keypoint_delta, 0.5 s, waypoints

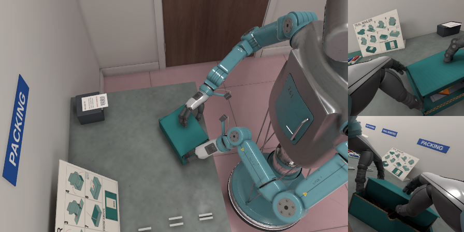R 49 1115 698, -18 86 -48, -80 -41 -43, 43, tips 15 19 124, 21 76 125, 5 79 126. L 77 1136 574, -20 91 36, 86 -1 51, 92, tips 17 8 124, 22 -100 126, 4 -98 126. Base. Camera 1211, -2 84 55, 100 2 0

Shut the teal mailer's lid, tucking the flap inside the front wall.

R495498489516507536530536544t500502499m499493499 L500511503497502494505501498t498497501i499502501m500499500 B500500500
